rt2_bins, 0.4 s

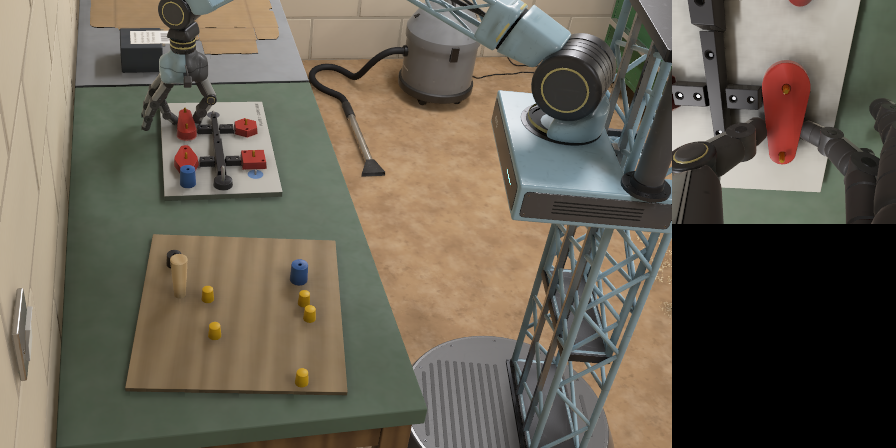R 867 -317 901, -2 3 -100, 98 21 -1, 31, tips 0 -29 176, 30 95 176, 0 26 178, -30 94 176. Base. Camera 540 1535 2031, -3 -79 -61, -100 -3 9

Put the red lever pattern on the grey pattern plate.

0 128 128 126 128 128 128 227 128 124 130 128 128 128 128 136 131 128 128 128 128 128 128
